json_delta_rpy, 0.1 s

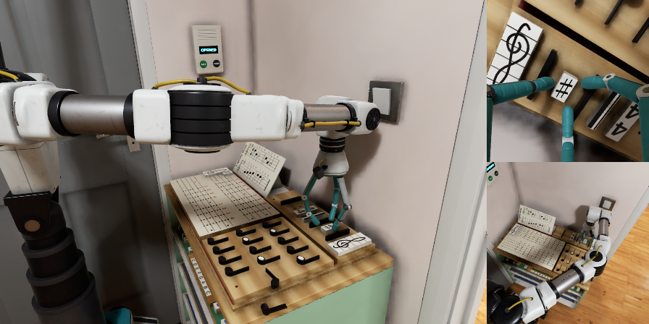R 714 -293 828, 0 0 -100, -5 100 0, 39, tips 0 -26 200, 22 13 199, -22 13 200. Base. Camera 280 -841 1249, 33 88 -34, 93 -37 -5

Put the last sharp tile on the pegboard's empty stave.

{"arm": {"position": {"x": -0.2, "y": -0.2, "z": -1.8}, "grip": 0.23}}
